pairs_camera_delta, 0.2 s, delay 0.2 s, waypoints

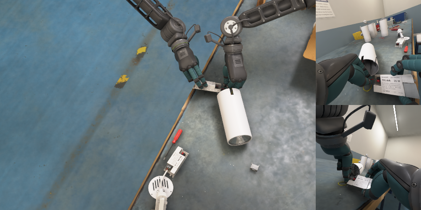R 156 -79 1546, 50 83 27, -8 35 -93, 34, tips 16 22 124, 24 71 125, 7 71 125, -10 43 56. L 239 -50 1536, -15 70 70, -35 -70 62, 0, tips 11 -40 125, 17 -47 124, 7 -44 68, -10 -42 60. Base. Camera 1352, -8 -49 -87

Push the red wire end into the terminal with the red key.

R: position x=+0 y=+0 z=+0 grip=-15 thumb thumb_x=+3 thumb_y=+30 thumb_z=-10 index index_x=-2 index_y=-15 index_z=-4 middle middle_x=-1 middle_y=-13 middle_z=-4 ring ring_x=+0 ring_y=-1 ring_z=+0 | L: position x=+0 y=+0 z=+0 rotation rx=-2.4 ry=-0.3 rz=+0.3 thumb thumb_x=+5 thumb_y=-8 thumb_z=-2 index index_x=+1 index_y=+4 index_z=-1 middle middle_x=+0 middle_y=+0 middle_z=-1 ring ring_x=+0 ring_y=+0 ring_z=+0 | base forward=+0 left=+0 turn_left=+0.0
